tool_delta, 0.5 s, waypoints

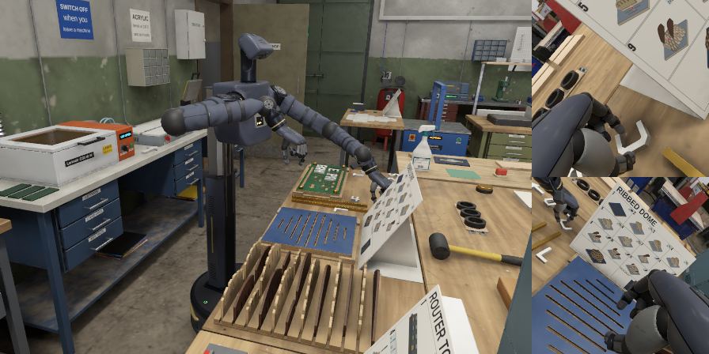R 111 382 1297, 0 100 0, 98 0 -21, 19, tips 15 23 125, 15 71 125, 6 44 74, -10 40 66, -21 39 59. L 502 611 1477, 4 100 -4, -73 6 69, 14, tips 15 -26 124, 15 -68 125, 6 -43 74, -10 -40 66, -22 -39 60. Base. Camera 653, 1 32 95, 100 -2 0

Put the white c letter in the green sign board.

R500500500500500500501t500499499i500500500m500500500r500500500l500500500 L500502522501500500490t500493500i500508500m500500500r500500500l500500500 B500500500
